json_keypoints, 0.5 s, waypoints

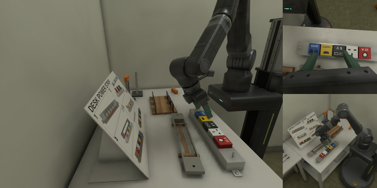R 381 272 108, -48 -5 -88, -14 99 2, 78. Base. Camera 651 807 418, -1 -93 -37, -100 3 -6
{"arm": {"points": [438.1, 278.6, 213.1, 387.8, 224.0, 107.0, 374.2, 320.9, 108.7]}, "base": [0.0, 0.0, 0.000]}

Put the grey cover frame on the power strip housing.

{"arm": {"points": [461.6, 241.8, 209.0, 387.2, 259.1, 104.2, 453.9, 330.0, 114.4]}, "base": [0.2, -0.6, 0.001]}
